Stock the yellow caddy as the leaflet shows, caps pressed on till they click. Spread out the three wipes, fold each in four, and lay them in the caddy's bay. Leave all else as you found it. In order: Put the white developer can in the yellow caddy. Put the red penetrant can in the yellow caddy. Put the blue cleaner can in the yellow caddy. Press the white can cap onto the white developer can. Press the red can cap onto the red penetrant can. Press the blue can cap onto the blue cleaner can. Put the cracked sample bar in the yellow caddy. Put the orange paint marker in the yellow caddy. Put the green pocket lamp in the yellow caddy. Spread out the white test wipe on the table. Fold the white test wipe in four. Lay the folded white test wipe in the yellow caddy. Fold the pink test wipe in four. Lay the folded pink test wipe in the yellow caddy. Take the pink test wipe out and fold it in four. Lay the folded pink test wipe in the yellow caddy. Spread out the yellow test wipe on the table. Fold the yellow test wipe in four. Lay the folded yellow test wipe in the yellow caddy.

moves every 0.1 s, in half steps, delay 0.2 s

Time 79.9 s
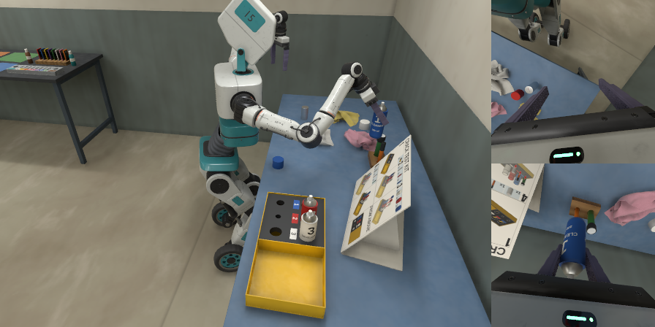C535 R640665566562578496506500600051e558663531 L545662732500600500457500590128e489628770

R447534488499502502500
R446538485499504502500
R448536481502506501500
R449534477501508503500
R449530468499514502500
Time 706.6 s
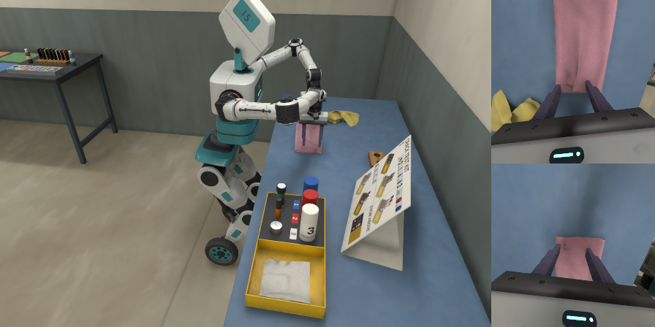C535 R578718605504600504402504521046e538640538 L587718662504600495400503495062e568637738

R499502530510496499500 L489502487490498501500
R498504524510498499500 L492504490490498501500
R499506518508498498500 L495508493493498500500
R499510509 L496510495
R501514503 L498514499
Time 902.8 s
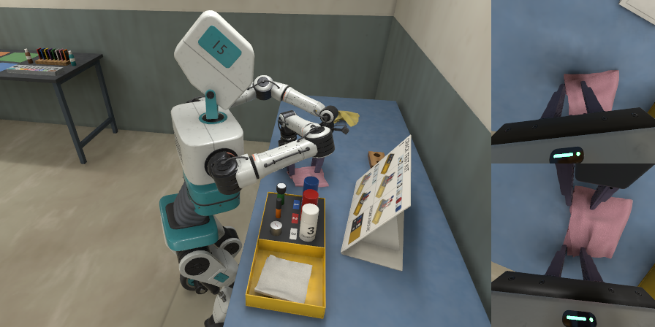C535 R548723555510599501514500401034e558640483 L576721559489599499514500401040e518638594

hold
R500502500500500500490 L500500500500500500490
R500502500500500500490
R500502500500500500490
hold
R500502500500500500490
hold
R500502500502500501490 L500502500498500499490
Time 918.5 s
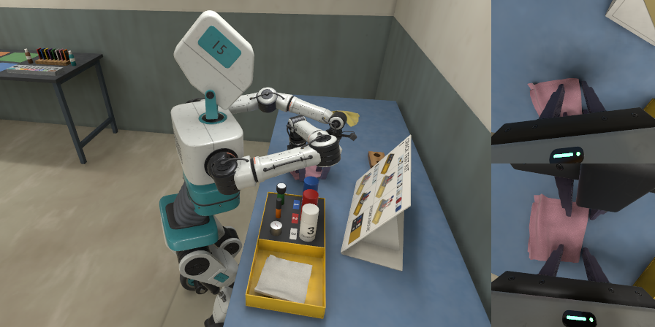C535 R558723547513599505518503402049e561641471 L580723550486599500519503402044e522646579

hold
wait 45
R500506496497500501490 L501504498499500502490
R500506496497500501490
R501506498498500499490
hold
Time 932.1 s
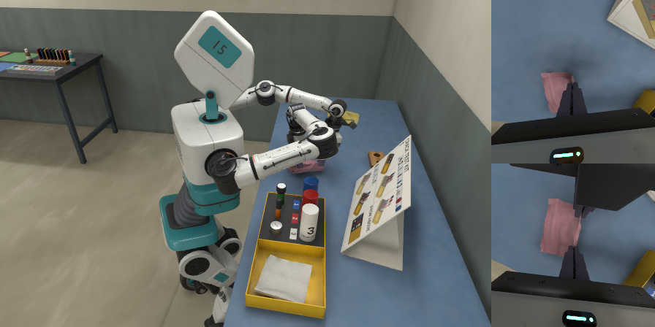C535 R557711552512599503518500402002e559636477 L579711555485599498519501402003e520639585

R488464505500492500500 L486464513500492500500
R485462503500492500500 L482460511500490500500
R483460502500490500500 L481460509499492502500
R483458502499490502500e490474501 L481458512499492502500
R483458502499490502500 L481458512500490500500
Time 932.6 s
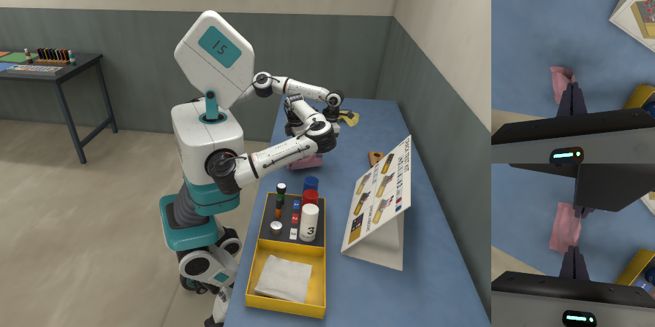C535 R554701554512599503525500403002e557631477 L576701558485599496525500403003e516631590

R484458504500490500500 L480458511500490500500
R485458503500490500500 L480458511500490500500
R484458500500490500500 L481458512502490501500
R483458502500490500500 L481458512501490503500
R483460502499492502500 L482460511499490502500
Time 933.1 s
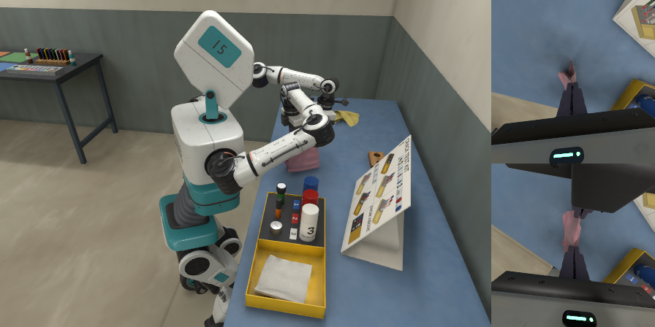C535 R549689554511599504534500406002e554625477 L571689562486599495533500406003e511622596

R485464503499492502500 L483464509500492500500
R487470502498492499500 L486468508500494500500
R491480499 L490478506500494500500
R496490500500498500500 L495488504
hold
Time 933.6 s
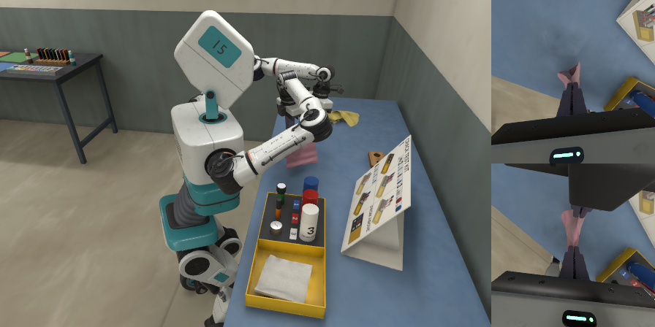C535 R545680555511599505541500409002e552621479 L566679564486599494541500409003e507617599

R500498500
hold
hold
hold
hold
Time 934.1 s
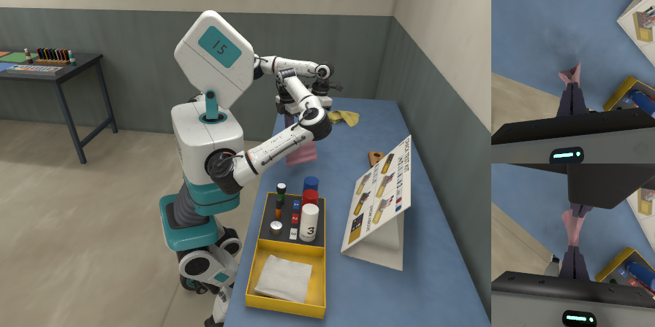C535 R545679555511599505541500409002e552621478 L566679564486599494541500409003e507617599

hold
hold
hold
L500500500
R500498500500498500500 L500498500
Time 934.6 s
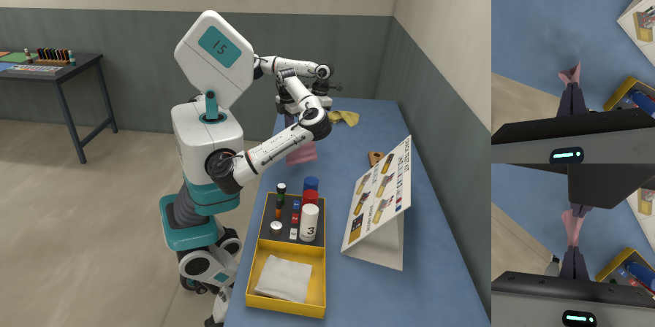C535 R545679555511599505541500409002e552621478 L566679564486599494541500409003e507617599

R499492497500496500500 L498492499500496500500
R499484495500494500500 L496482500500494500500
R495472493500490500500 L494470499500490500500
R494462490500488500500 L491462499500486500500
R495454488500484500500 L489454498500484500500
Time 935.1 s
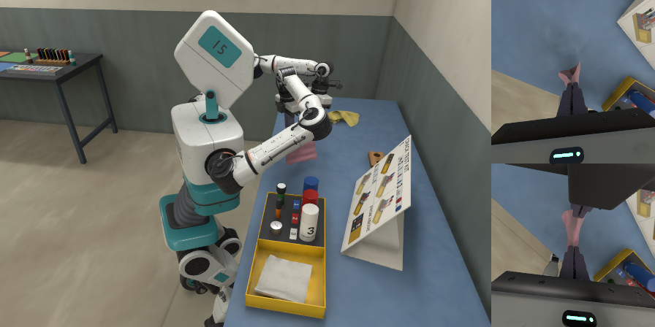C535 R544675554511599506546500411002e552620477 L565675564486599493546500411003e506616599

R496450486499482502500 L488450497500484500500
R496450484499482502500 L488450497500482500500
R496454484500482500500 L488454497500480500500
R496458484498480499500e490482485 L487458495500480500500
R497462482498480499500e485474482 L485462494500480500500
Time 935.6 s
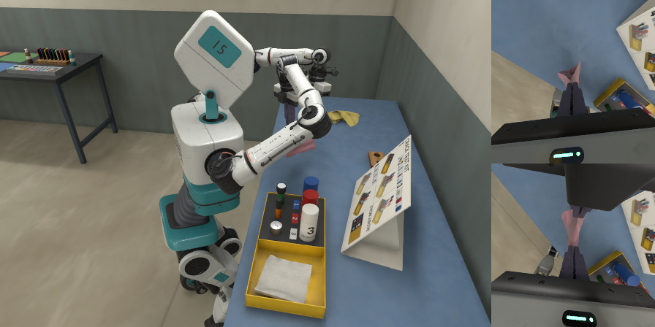C535 R543662550509599508560500420002e550616474 L561662564488599490560500420003e502610598

R498466483500480500500e485474478 L485464494500480500500
R498466483500480500500e491482481 L486466492499480502500
R498468483500480500500e493488484 L486468492499480502500
R499468481500478500500e489484482 L483468493500478500500
R498466480500478500500e486480480 L483466493500478500500
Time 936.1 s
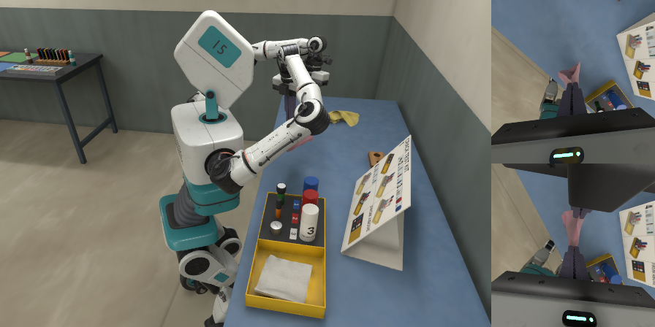C535 R543652545508599509574500433002e547611469 L558652562490599488574500433003e498605598

R497466482500480500500e488484484 L484464491500480500500
R497466482500480500500 L486466492500478500500
R498468480499478502500 L485468494499478502500
R498470483498482499500 L487472495499482502500
R500476488498486499500 L490476494500486500500
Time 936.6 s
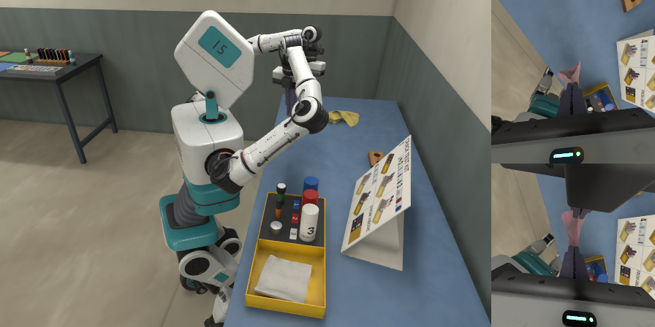C535 R542643540506599511587500450002e545608465 L553643559492599486587500450003e493601597

R498484492500490500500 L493484496500490500500
R499492495500494500500 L497490498500494500500
hold
R500498500
hold
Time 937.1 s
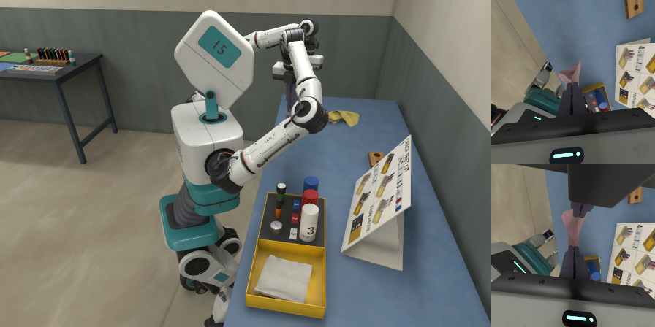C535 R542639538505599511590500457002e545607464 L552639558493599485590500457003e491599596

R500500500
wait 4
B500500498
B500500494
B500500487
B500500479
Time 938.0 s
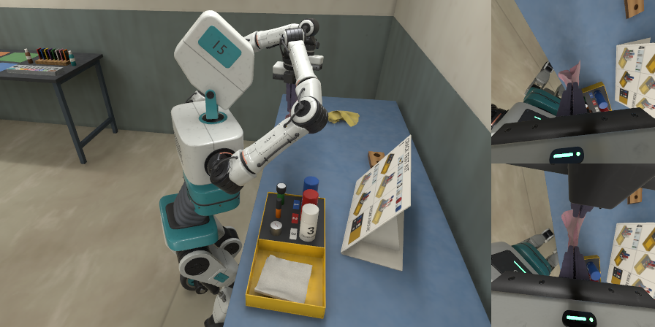C535 R542639537506599511590500456002e544607464 L552639558493599485590500456003e492599595

B500500472
B500500465
B500500459
R499500497 B500500452
L499500497 B500500446
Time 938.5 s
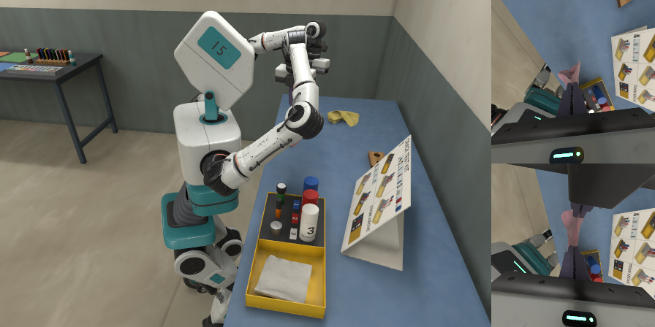C535 R544639527507599510584500446002e538607454 L556639546492599486584500446003e501599590

B500500441
B500500436
B500500432
R501500498 B500500428
B500500424
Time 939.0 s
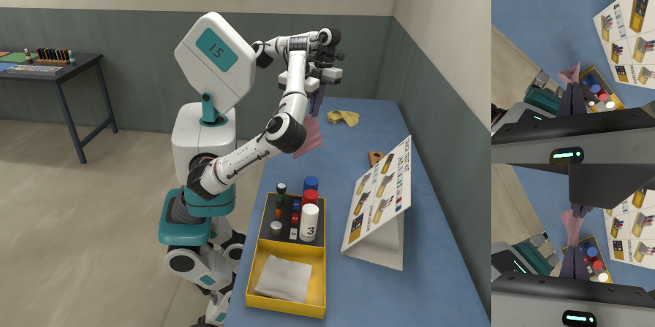C535 R544639505509599508570500428002e521607435 L561639521489599489570500428003e518599577

B500500421
B500500420
B500500419
B500500418
B500500417
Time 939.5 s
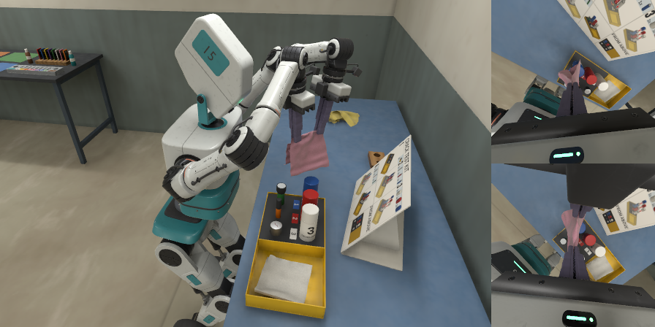C535 R538639478511599505545500411002e495607419 L558639489486599493545500411003e534599555

B500500418
B500500420
B500500422
B500500424
B500500427
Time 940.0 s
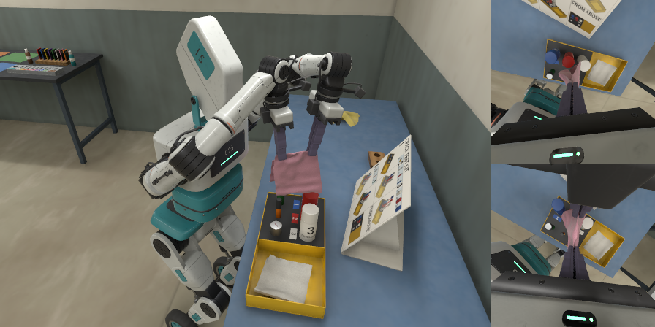C535 R524639456512599502518500402002e470607411 L547639460484599497518500402003e541599533

B500500431
B500500436
B500500441
B500500446
B500500452
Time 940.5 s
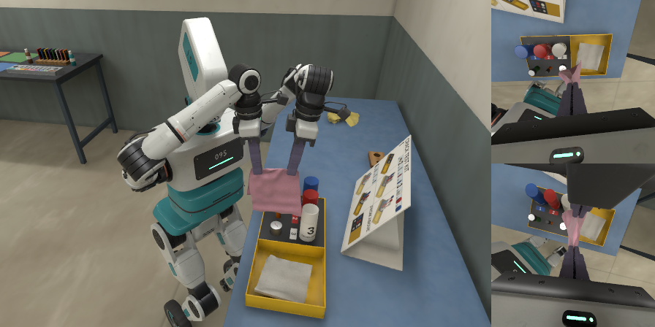C535 R505639438512599499489500401002e437607412 L528639436484599502489500401003e543599505

B500500458
B500500465
R502500501 L502500501 B500500471
B500500479
B500500486
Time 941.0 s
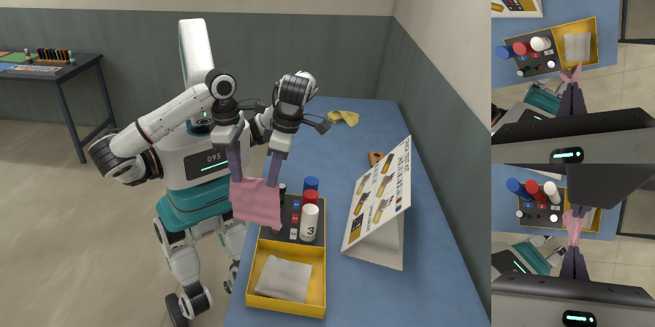C535 R494639432512599497475500403002e423607415 L516639426485599504475500403003e541599493

L502500501 B500500493
hold
hold
hold
hold
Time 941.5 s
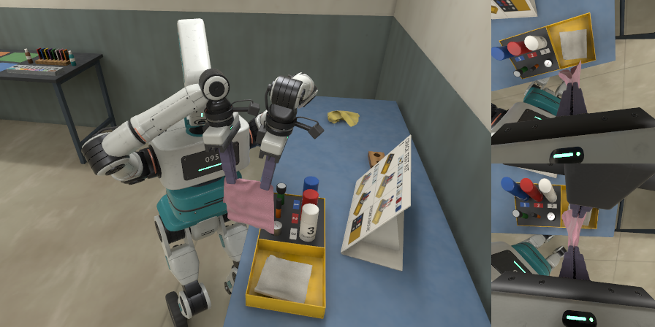C535 R491639431512599496472500404002e419607416 L513639424485599504472500404003e540599489

hold
hold
hold
hold
R504506500503500499500 L504506500503500499500
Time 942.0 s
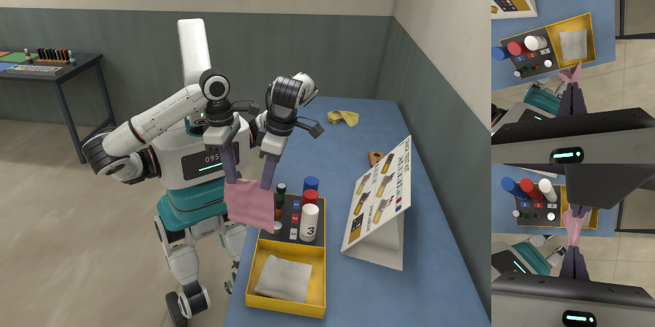C535 R491639431512599496472500404002e419607416 L513639424485599504472500404003e540599489

R512514500 L512514500504500498500
R521524500508498498500 L522524501506498497500
R530532501511496497500 L530532504511496497500
R532538500512496495500 L536538502514496496500
R535542500512498495500 L536540502512498495500
R534540501514498496500 L535540504512498495500
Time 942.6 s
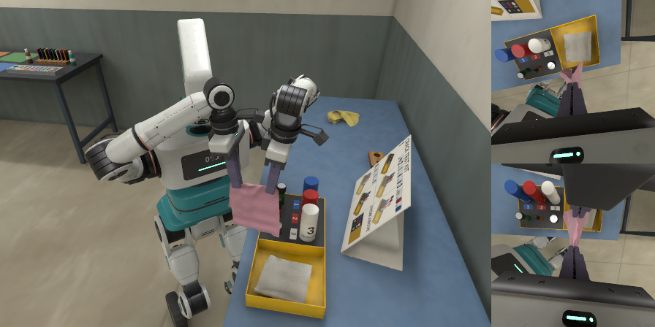C535 R496645431513599503474506404002e422612413 L518645425486598511474507404003e543602487

R534540501514496496500 L536540505513498494500
R535540500513496494500 L537542503513496494500
R535542500513498494500 L537542501515496495500
R537540501514498496500e518528489 L536540502514496496500
R536540502514496496500e517526491 L537540503512498495500
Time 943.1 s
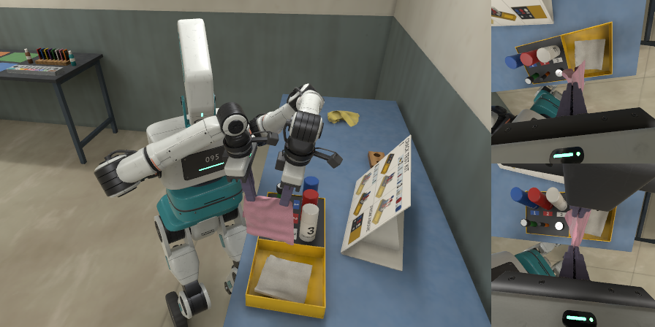C535 R506656431517597516477520405002e426621408 L528656426490597523477520405003e546608482

R534540501513496494500 L537540503512498495500
R532540500512498495500 L535540504512498495500
R529540503512498495500 L529540505512498495500
R524540507512498495500 L525540508512498495500
R518538508511500497500 L518540508511498497500
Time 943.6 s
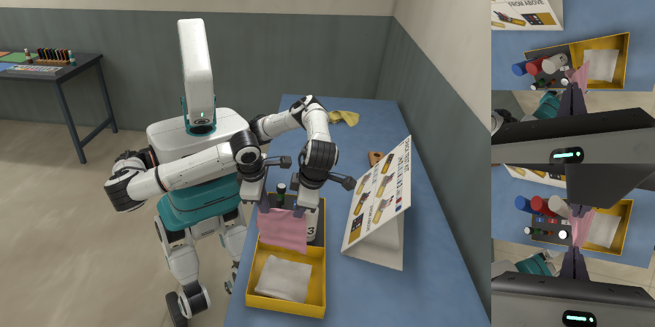C535 R515667431520594529481532407002e431630406 L538667427493594534480532407003e548614478

R515538511510500499500 L516538509511500497500
R513534510510500499500 L515534511509500496500
R509530508508500498500 L511530509508500498500
R506520506505500499500 L507520504
R502512504 L503510502503500499500
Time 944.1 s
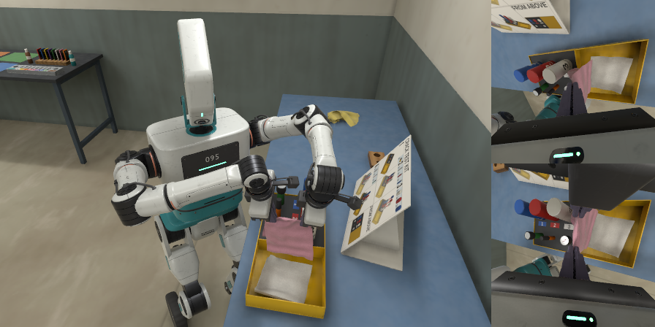C535 R520678434522590538482542411002e433638404 L542678429495590543483542411003e549620475

hold
L500502500
hold
hold
R500500500
hold
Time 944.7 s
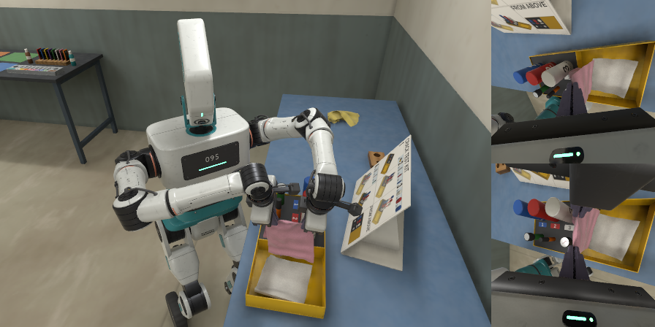C535 R521680434522589539482543412002e433639403 L543680430495589545483544412003e549621474

hold
R500504500502500501500 L500504500
R498510499 L500508500502500501500
R499518497503500499500 L501516498
R499522495 L500522496
R498524492 L498526492
R497526489497500501500 L498526487
R497526485495500501500 L498524483496500500500
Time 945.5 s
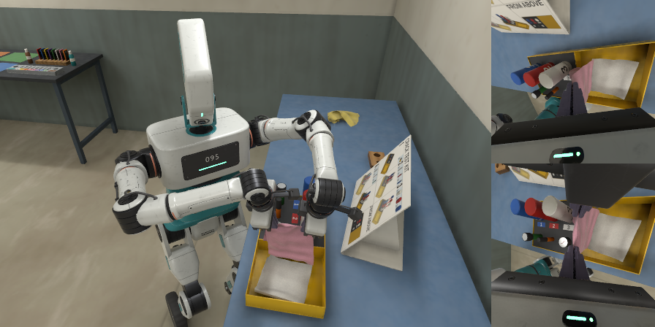C535 R520684433522589541482545412002e432642402 L543684429495589546482544412003e550623473

R496522479495500501500 L498522480493500500500
R495522476493500500500 L497522477492500502500
R496522475492500502500 L496522475490502501500
R496522475492500502500e497494501 L496522475490502501500
R495522476490500501500 L495522476492500502500e493504496
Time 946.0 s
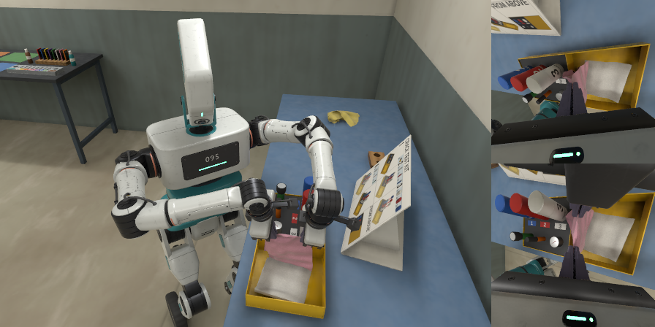C535 R520691428522591536482540410002e431644402 L542691424494591541482540410003e549626471

R495520476490500501500 L497522477492500502500e494504494
R494522478492498502500 L497522477490500501500
R497524477492500502500 L497522477490500501500
R497522477490500501500 L498522476490500501500
R495522476490500501500 L496522475490500501500
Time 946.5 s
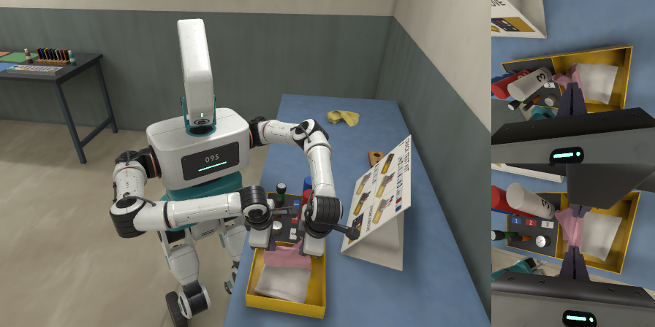C535 R518697422520594528482532407002e430644401 L541697417493594533481532407003e548628470

R494522478492500502500 L495522476491500499500
R497522477492500502500 L497522477491500499500
R497520477490500501500 L497520477492500502500
R496520479490500501500 L497520477492500502500
R496520479492500502500 L496520479490500501500
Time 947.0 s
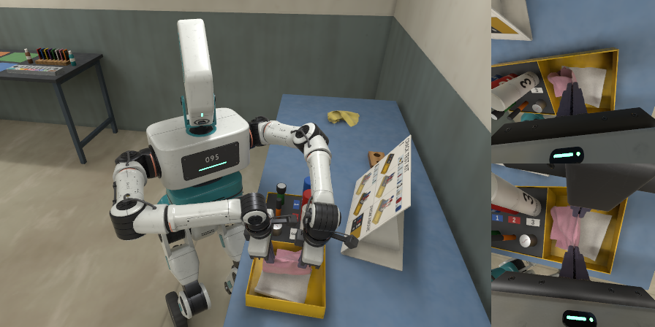C535 R518703415519596520481524405002e430645401 L540703411492596526481524405003e548631468

R496518479492500502500 L498520480490500501500
R498518480493500500500 L498518480492500502500
R496518479493500500500 L498518480492500502500
R496518479492500502500 L496518479491500499500
R495518481490500501500 L498518480493500500500
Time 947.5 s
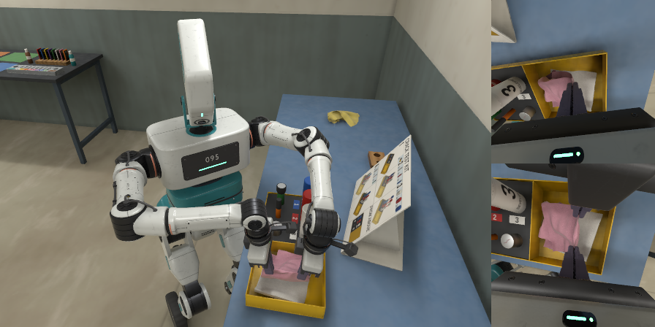C535 R517708410518598513481516403002e429646401 L539708405490598518481516403003e549633468

R497518482492500502500 L498518480492500502500
R497516482493500500500 L497516482492500502500
R496514484495500501500 L498514483493500500500
R496514484495500501500 L498512483493500500500
R497514485495500501500 L497512485
